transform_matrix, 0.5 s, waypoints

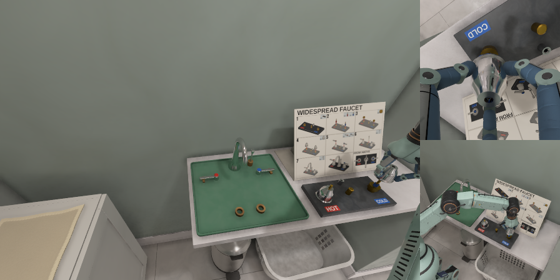R 361 -492 123, 0 0 -100, 86 51 0, 40, tips 0 -29 146, 24 13 145, -25 14 145. Base. Camera 59 196 604, 77 -12 -63, -16 -99 0
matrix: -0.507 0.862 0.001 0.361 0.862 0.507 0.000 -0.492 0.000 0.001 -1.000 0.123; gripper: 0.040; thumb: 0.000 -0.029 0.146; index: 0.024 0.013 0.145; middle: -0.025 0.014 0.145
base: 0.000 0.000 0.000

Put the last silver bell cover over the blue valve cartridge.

matrix: -0.508 0.862 0.001 0.361 0.862 0.508 0.000 -0.492 -0.001 0.001 -1.000 0.096; gripper: 0.025; thumb: 0.000 -0.011 0.139; index: 0.002 0.001 0.134; middle: -0.002 0.001 0.133
